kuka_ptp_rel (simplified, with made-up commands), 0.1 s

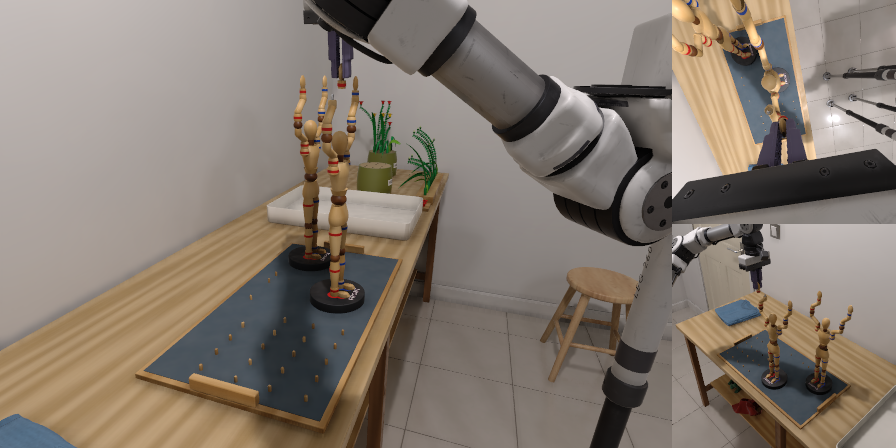R joints -33 121 64 92 53 106 16, 634 -190 494, -1 -9 -100, -100 -1 1, 9. Torso joints 673. Base. Camera 395 523 486, 30 -89 -34, -94 -33 1

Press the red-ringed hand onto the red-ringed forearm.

PTP_REL {A1 0.09, A2 -0.41, A3 0.42, A4 0.23, A5 0.42, A6 -0.40, A7 0.11}
GRIP(0.0)
